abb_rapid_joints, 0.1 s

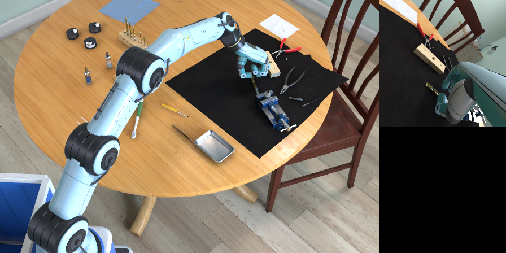R joints -58 47 7 58 -44 58 62, 814 677 25, 6 -25 -97, 98 20 1, 5, tips 21 39 127, 21 73 129, 8 52 88, -12 48 78, -25 46 70. Camera 645 -587 1241, -4 64 -77, 100 5 -1
MoveAbsJ [-58.1,46.9,6.6,57.8,-43.9,58.2,62.4], vmax, fine, tool0;
g_MoveTo 5.2;
Set_thumb [20.9,39.4,126.8];
Set_index [21.5,73.1,128.8];
Set_middle [7.5,51.6,87.7];
Set_ring [-11.8,47.6,78.2];
Set_little [-25.1,46.5,70.4];

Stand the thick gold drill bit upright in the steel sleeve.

MoveAbsJ [-58.0,47.3,7.5,58.3,-44.8,56.9,64.0], vmax, fine, tool0;
g_MoveTo 7.4;
Set_thumb [20.4,38.2,127.1];
Set_index [21.0,72.6,128.9];
Set_middle [7.5,51.8,88.0];
Set_ring [-11.8,47.6,78.6];
Set_little [-25.1,46.5,71.0];
